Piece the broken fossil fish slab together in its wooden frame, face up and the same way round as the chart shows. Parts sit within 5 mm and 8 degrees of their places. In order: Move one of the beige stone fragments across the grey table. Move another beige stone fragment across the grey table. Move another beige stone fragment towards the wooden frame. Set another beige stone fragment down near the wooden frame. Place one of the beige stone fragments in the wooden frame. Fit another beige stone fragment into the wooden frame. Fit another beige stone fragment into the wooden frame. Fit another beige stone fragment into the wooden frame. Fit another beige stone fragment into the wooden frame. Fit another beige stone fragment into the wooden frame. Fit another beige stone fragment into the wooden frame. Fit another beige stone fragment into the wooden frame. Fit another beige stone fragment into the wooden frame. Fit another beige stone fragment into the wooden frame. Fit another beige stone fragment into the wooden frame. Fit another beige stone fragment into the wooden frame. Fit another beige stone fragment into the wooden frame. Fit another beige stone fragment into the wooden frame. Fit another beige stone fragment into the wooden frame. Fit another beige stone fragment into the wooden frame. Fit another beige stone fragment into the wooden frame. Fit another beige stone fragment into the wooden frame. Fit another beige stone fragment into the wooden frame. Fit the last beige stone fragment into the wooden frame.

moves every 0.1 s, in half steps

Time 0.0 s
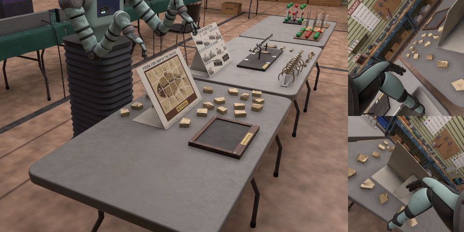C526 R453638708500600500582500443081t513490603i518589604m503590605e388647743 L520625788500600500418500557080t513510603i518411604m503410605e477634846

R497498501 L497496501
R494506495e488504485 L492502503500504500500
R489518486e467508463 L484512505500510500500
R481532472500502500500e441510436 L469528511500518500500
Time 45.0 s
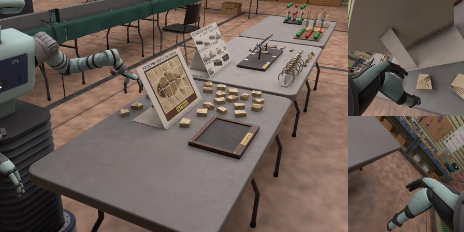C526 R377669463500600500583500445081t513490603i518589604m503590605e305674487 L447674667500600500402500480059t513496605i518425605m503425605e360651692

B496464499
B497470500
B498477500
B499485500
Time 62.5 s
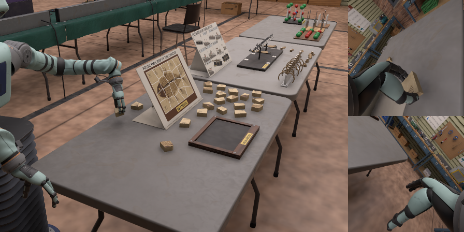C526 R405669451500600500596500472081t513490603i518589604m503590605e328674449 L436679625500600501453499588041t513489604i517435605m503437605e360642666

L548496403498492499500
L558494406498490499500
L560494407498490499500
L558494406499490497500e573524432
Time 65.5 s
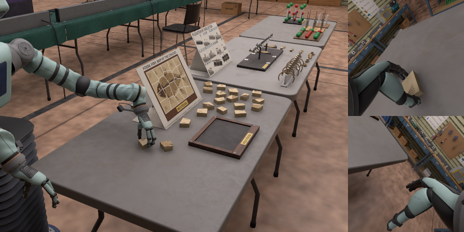C526 R405669451500600500596500472081t513490603i518589604m503590605e328674449 L470690572494600496437499577058t513497604i517426606m503427605e396652628

hold
hold
L497488501
L495476504m501499500
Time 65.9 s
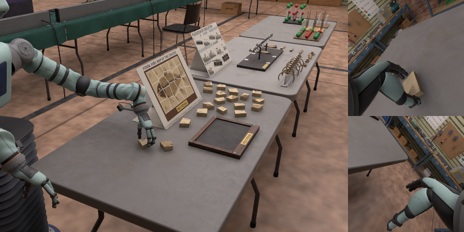C526 R405669451500600500596500472081t513490603i518589604m503590605e328674449 L470689572494600496437499577059t513497604i517425605m503426605e396652628

L486464518500498500500
L474458534500496500500t500501500i500498500m500498500
L457456557501494498500m500498500
L444458577502494496500t500501500e452492574
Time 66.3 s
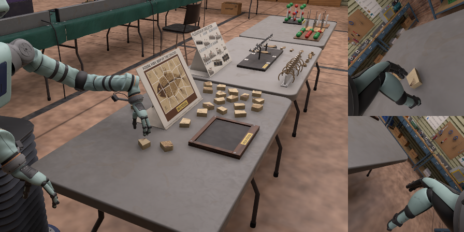C526 R405669451500600500596500472081t513490603i518589604m503590605e328674449 L465681579495600496434500575061t513497604i517424605m503424605e392649638

L440468586504494497500e442490578
L436480588504494497500e434486576
L436490588504494497500e427484570
L436496588503494499500e422482563
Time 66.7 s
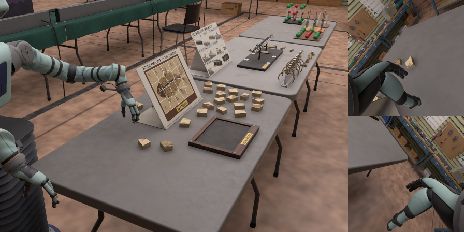C526 R405669451500600500596500472081t513490603i518589604m503590605e328674449 L450677601499600498430500572062t513498604i517423605m503423605e376647655

L438498589503494499500e419482557
L438498589503492499500
L443498592503492499500
L457498595502494501500
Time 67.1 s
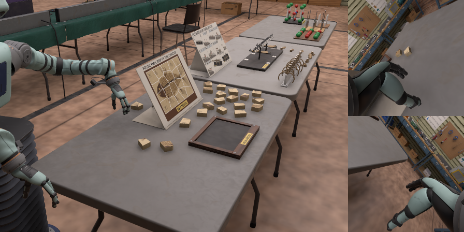C526 R405669451500600500596500472081t513490603i518589604m503590605e328674449 L437677621500600500426501568062t513498604i517423605m503423605e357642667

L484498600502494501500e455488517
L512498603500492500500
L533500601500492500500
L547500596502494501500
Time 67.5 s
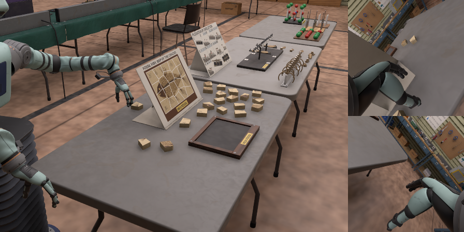C526 R405669451500600500596500472081t513490603i518589604m503590605e328674449 L440677640500600499423501564062t513498604i517423605m503423605e352640669

L552506595502492501500
L550512591503492499500
L542518580503492499500
L533520562501492498500
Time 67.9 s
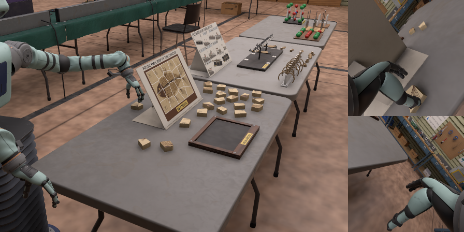C526 R405669451500600500596500472081t513490603i518589604m503590605e328674449 L451681661499600499420500560062t513498604i517423605m503423605e362639667

L519516537503494499500
L507510517503496499500
hold
hold
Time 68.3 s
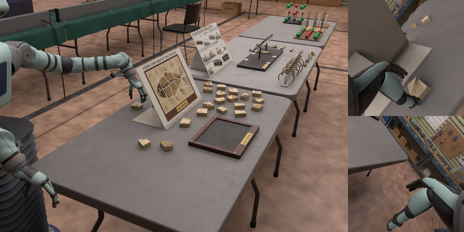C526 R405669451500600500596500472081t513490603i518589604m503590605e328674449 L453683665500600499418500558062t513498604i517423605m503423605e365640665

hold
L498512499
L498526499
L499528497
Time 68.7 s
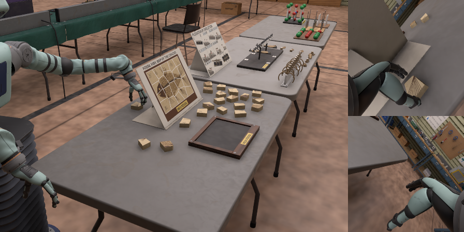C526 R405669451500600500596500472081t513490603i518589604m503590605e328674449 L453687665500600500418500558062t513498604i517423605m503423605e365641664

L499522497t500496500i500502500m500503500
L498512499t500491500i500507500m500509500
Lt500487500i500511500m500512500
L496498498i500511500m500511500
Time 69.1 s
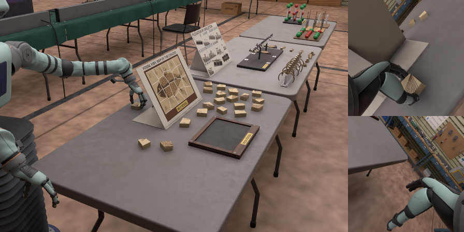C526 R405669451500600500596500472081t513490603i518589604m503590605e328674449 L454690665500600500418500558045t513489604i517431606m504432605e366643663

Lt500496500i500504500m500505500
L498498499t500499500m500501500
Lt501491499i500504499m500502499
Lt501484498i500509499m500504499
Lt501482497i500510499m500506499
L498496499t501481497i500511499m500507499
L498488499i500512498m500508499
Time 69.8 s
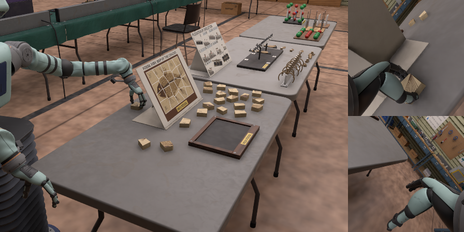C526 R405669451500600500596500472081t513490603i518589604m503590605e328674449 L453690665500600500418500558041t513488604i518434605m503433605e366643663

L497478496
L491464486501498498500
L483458473501496498500
L468456449500496500500e462494516
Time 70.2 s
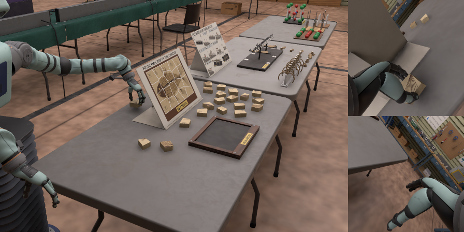C526 R405669451500600500596500472081t513490603i518589604m503590605e328674449 L453685663500600500418500557041t513488605i518434605m503434605e362641666

L459460427500494500500
L451474416499492502500
L449486411497492501500
L449492408497494501500
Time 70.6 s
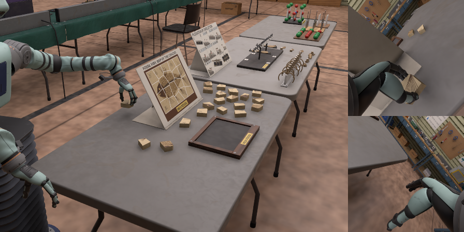C526 R405669451500600500596500472081t513490603i518589604m503590605e328674449 L442679645500600501414500552041t513488605i518434605m503434605e351640669

L452496405497494501500e478508500
L471496404497494501500e502516492
L493496401497492501500e530518486
L518496404497492501500e558522476
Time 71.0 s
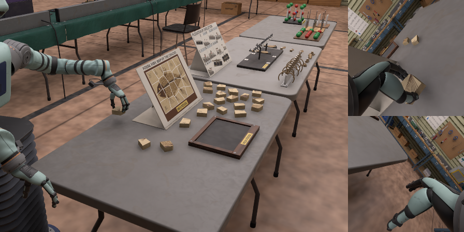C526 R405669451500600500596500472081t513490603i518589604m503590605e328674449 L436679624500600500412500547041t513488605i518434605m503434605e351642668

L541496408498494499500e577526464
L551496411500494500500e585528454
L552494412500492500500
L552494412498492499500
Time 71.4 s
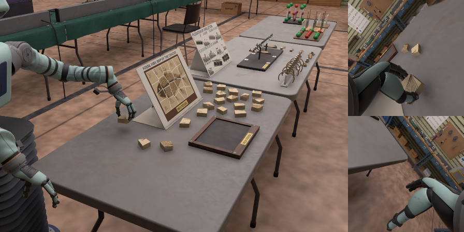C526 R405669451500600500596500472081t513490603i518589604m503590605e328674449 L447679604499600500409499541041t513488605i518434605m503434605e369648659

L552494412498494499500
L552494412501494498500
L552496412501492498500
L552496412498492499500
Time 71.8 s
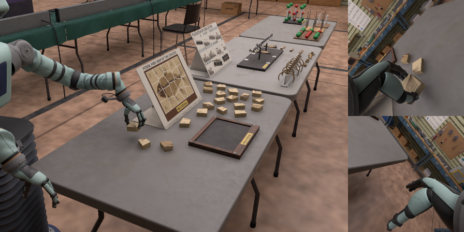C526 R405669451500600500596500472081t513490603i518589604m503590605e328674449 L459679585499600500407499536041t513488605i518434605m503434605e386652643

L552496412498492499500
L552496412499494497500
L552496412501494498500
L551502414500492500500
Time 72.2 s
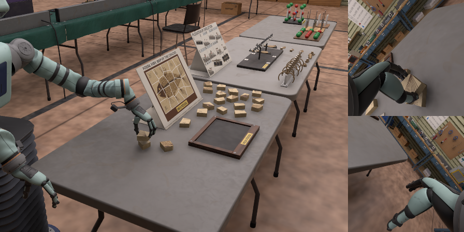C526 R405669451500600500596500472081t513490603i518589604m503590605e328674449 L470679568500600500405500532041t513488605i518434605m503434605e398651624

L550506416498492499500
L545512426499492497500
L535516441501494498500
L518512464501496498500
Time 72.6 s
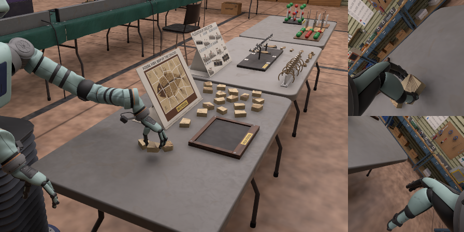C526 R405669451500600500596500472081t513490603i518589604m503590605e328674449 L481682550499600500403499526041t513488605i518434605m503434605e405648606

L507506486499496497500
L501502498t500481496i499511498
hold
hold
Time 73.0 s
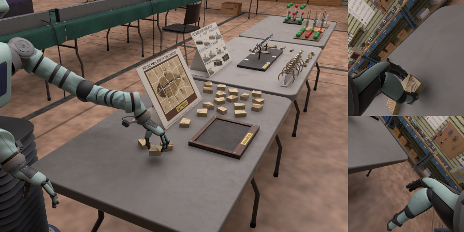C526 R405669451500600500596500472081t513490603i518589604m503590605e328674449 L483683547500600500403500524041t512488604i517434605m503434605e406647603

hold
hold
hold
L498496504
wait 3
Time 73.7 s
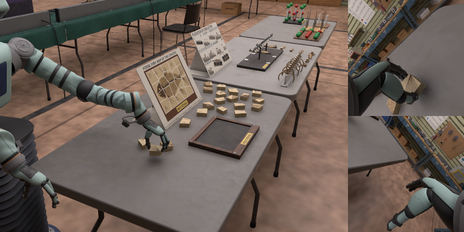C526 R405669451500600500596500472081t513490603i518589604m503590605e328674449 L483683547500600500403500524041t512488604i517434605m503434605e406647603

L500508500
L501520498502498501500
L498522499
L497520501
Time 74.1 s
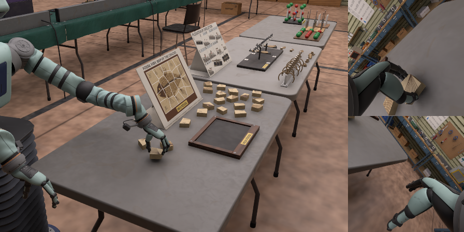C526 R405669451500600500596500472081t513490603i518589604m503590605e328674449 L483687547500600501403499523041t512488604i517434605m503434605e405648602

L497514501
L497506501t500486498i500508499m501506499
Lt500495500i500503500m500502500
L497498501t500501500i500499500m500499500
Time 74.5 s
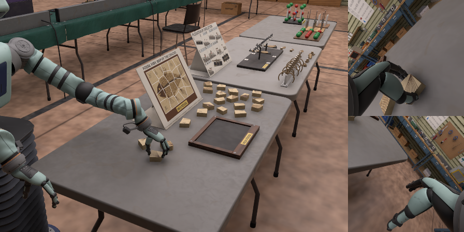C526 R405669451500600500596500472081t513490603i518589604m503590605e328674449 L483690547500600501403500523043t512489605i517434605m504433606e405649602

Lt500501500i500499500m500499500
Lt500501500i500498500m500498500
Lt500502500i500498500m500497500
Lt500505500i500494500m500494500
Lt500507500i500493500m500493500
hold
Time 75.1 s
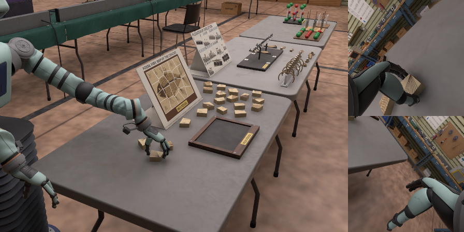C526 R405669451500600500596500472081t513490603i518589604m503590605e328674449 L483690547500600501403500523054t512494605i517428605m503427606e405649602

Lt501503500
hold
hold
L499486502
L497474501500502500500
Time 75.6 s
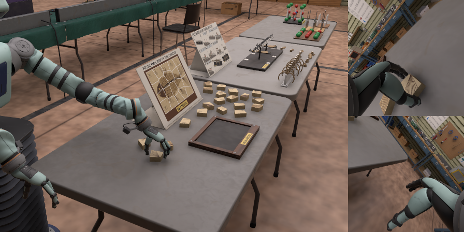C526 R405669451500600500596500472081t513490603i518589604m503590605e328674449 L483689547500600501403500523059t513497605i517425605m503424606e405649602

L487462491500510500500
L475454478500518500500
L455450461500530500500
L438452445500542500500
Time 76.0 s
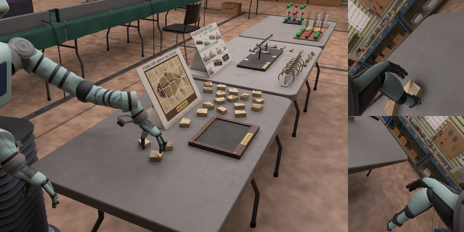C526 R405669451500600500596500472081t513490603i518589604m503590605e328674449 L478680542500600501407500536059t513497605i517425605m503424606e405648603

L429460434500546500500
L422470428499548502500
L424482429499548502500
L432492435499546502500
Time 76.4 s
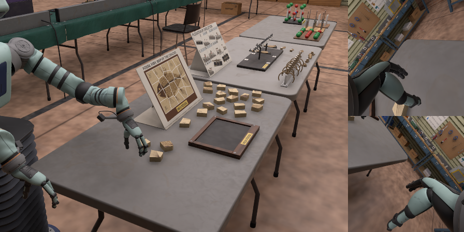C526 R405669451500600500596500472081t513490603i518589604m503590605e328674449 L462674526501600501425500567059t513497605i517425605m503424606e405649601

L448496453499536502500
L467498472497524501500
L482498486497512501500
L494498499500504500500
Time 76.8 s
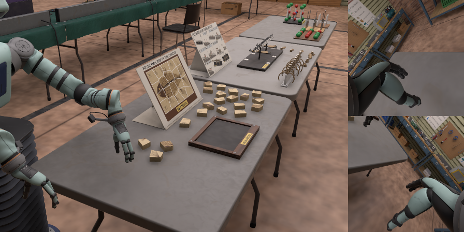C526 R405669451500600500596500472081t513490603i518589604m503590605e328674449 L454674519500600500440500580059t513497605i517425605m503424606e404650599

L497496501
hold
hold
hold
B500499502
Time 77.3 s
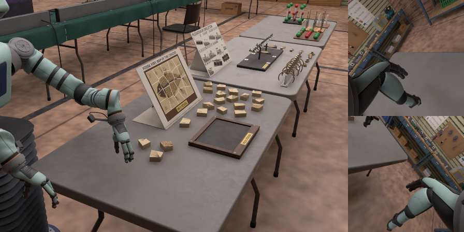C526 R405669451500600500596500472081t513490603i518589604m503590605e328674449 L454674519500600500440500580059t513497605i517425605m503424606e404649599

B500496507
B500492515
B499488523
B499484530
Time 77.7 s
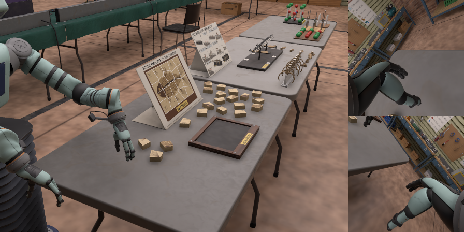C526 R408669452500600500597500477081t513490603i518589604m503590605e332674447 L455674522500600500437500577059t513497605i517425605m503424606e401649600

B499480537
B499477545
B500473552
B500470557
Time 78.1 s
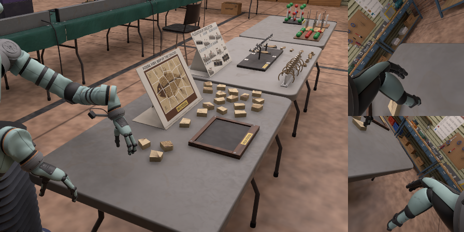C526 R418669457500600500599500490081t513490603i518589604m503590605e343674441 L454674532500600500427500568059t513497605i517425605m503424606e391649602

L500498500 B499467562
B499464567
B500462572
B500461575
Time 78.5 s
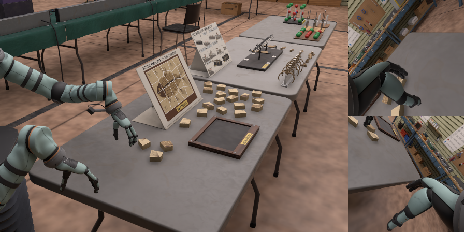C526 R429669464500600500600500507081t513490603i518589604m503590605e361674435 L452674545500600500416500554059t513497605i517425605m503424606e376649602

B500459578
B501458580
B501457581
B500457581
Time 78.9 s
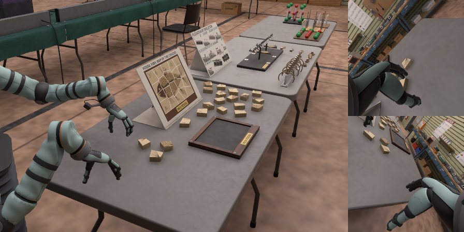C526 R445669479500600500594500534081t513490603i518589604m503590605e384674433 L445674563500600500404500529059t513497605i517425605m503424606e358649598

B500457582
B500458581
B500459579
B500460576
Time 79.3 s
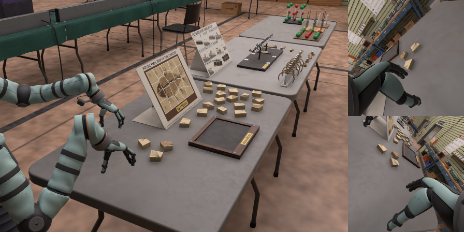C526 R455669496500600500583500556081t513490603i518589604m503590605e407674436 L434674578500600500400500505059t513497605i517425605m503424606e341649590

B500461573
B500463569
B500466564
B500469559
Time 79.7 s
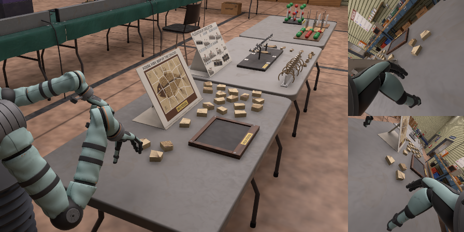C526 R460669513500600500569500573081t513490603i518589604m503590605e426674444 L422674588500600500401500483059t513497605i517425605m503424606e328649580

B499472554
B499475547
B499479540
B500483533
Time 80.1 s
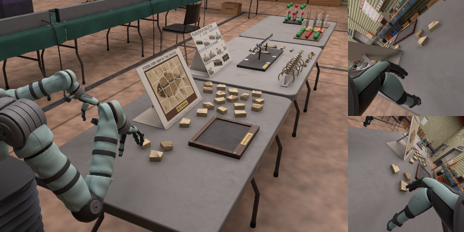C526 R461669524500600500557500582081t513490603i518589604m503590605e438674451 L413674593500600500405500469059t513497605i517425605m503424606e321649571

B500487526
B499490518
B499494510
hold
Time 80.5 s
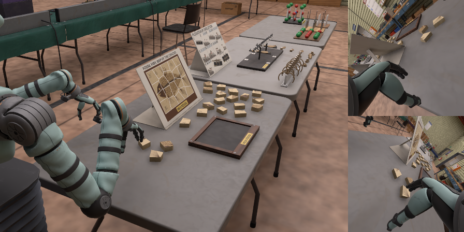C526 R461669529500600500552500585081t513490603i518589604m503590605e442674455 L409674595500600500407500463059t513497605i517425605m503424606e318649568

hold
hold
hold
hold
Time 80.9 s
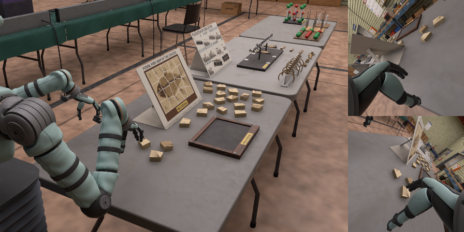C526 R461669529500600500552500585081t513490603i518589604m503590605e442674455 L408674595500600500407500463059t513497605i517425605m503424606e318649568

hold
B500497500
B500492500
B500485500
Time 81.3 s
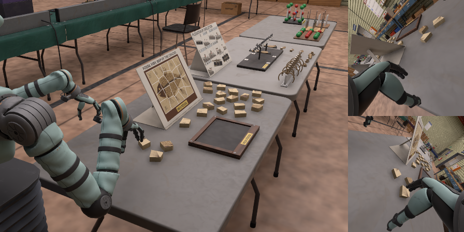C526 R462669529500600500552500585081t513490603i518589604m503590605e444674454 L409674594500600500407500463059t513497605i517425605m503424606e320649567

B500478500
B499471499
B499464499
B500458499
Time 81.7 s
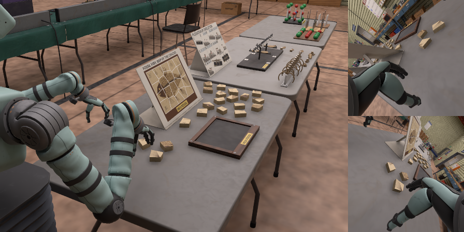C526 R473669523500600500552500585081t513490603i518589604m503590605e455674448 L421674588500600500407500463059t513497605i517425605m503424606e331649561

B500453499
B499448499
B499444499
B499440499
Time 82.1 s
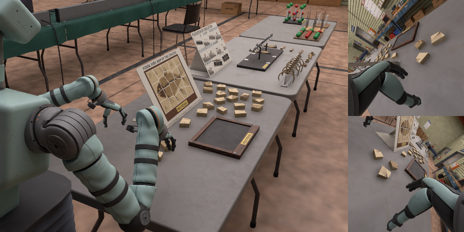C526 R494669512500600500552500585081t513490603i518589604m503590605e475674437 L442674578500600500407500464059t513497605i517425605m503424606e351649551

B499436499
B499433499
B500431499
B500430499
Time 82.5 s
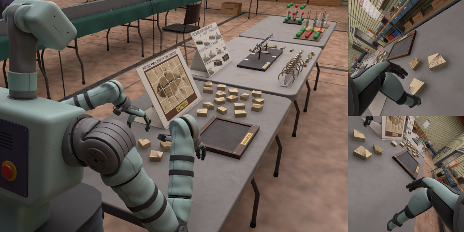C526 R520669498500600500553500585081t513490603i518589604m503590605e501674424 L468674564500600500407500464059t513497605i517425605m503424606e378649538

B499429499
B499429498
B499430498
B499431499
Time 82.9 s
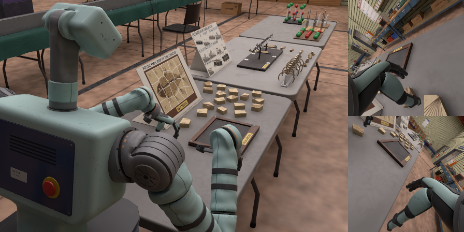C526 R548669483500600500553500585081t513490603i518589604m503590605e529674409 L497674549500600500407500464059t513497605i517425605m503424606e406649523

B499433499
B499436499
B499439499
B499443499
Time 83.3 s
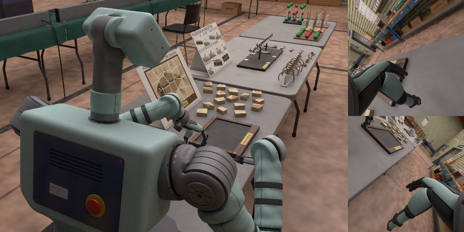C526 R571669471500600500553500585081t513490603i518589604m503590605e554674395 L520674537500600501406500465059t513497605i517425605m503424606e432649510

B500447499
B500453499
B499459499
B499465499
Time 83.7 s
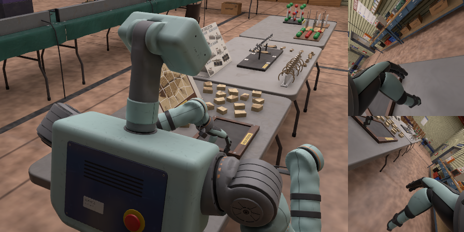C526 R593670459500600500554500584081t513490603i518589604m503590605e573674385 L542674525500600500406500465059t513497605i517425605m503424606e451649500

B500470500
B500477500
B500484500
B500491500
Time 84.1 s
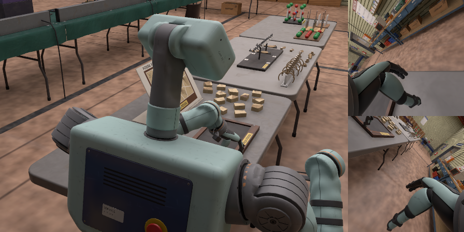C526 R602669454500600500554500584081t513490603i518589604m503590605e582674380 L551674521500600501406500465059t513497605i517425605m503424606e460649495

hold
B500497504
B500494511
B500490518
